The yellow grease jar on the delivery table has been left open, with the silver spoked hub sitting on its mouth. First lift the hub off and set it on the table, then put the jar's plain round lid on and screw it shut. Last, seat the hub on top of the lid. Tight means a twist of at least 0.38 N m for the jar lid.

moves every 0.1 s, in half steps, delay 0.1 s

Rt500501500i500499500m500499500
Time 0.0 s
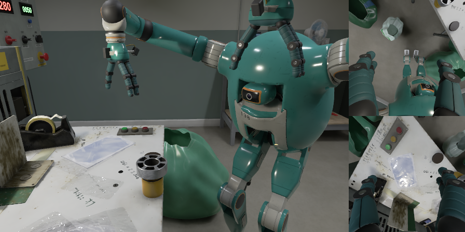C519 R454545442500600501573500432126t500425646i512574647m488574647e467498514 L549519381499600500427500568126t500575645i512426647m488426647e618476357

R504502492500488500500t500509500i500491500m500491500
R510504480500470500500t500512500i500488500m500488500
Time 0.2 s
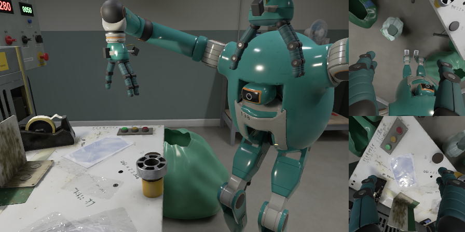C519 R454545442500600501574500432126t500426646i512573647m488572647e467498514 L549519381499600500427500568126t500575645i512426647m488426647e618476357

R517506463500448500500t500507500i500498500m500498500
R525508448501426502500t500506502i500496501m500496501
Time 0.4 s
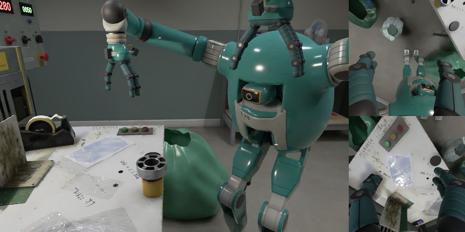C519 R455546439500600501583500444111t500435646i512564647m488564647e466498512 L549519381499600500427500568126t500575645i512426647m488426647e618476357

R532510432501416502500t500499500i500497500m500497500
R537512420500414500500t500500499i500497499m500497499
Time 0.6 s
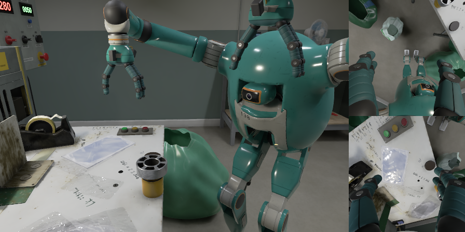C519 R458547432500600501596501472110t500437647i512564648m488564648e466499507 L549519381499600500427500568126t500575645i512426647m488426647e618476357

R540514413500412500500t500501499i500498499m500498499e503506419
R542514410499412503500t500509501i500495501m500495501e508502417
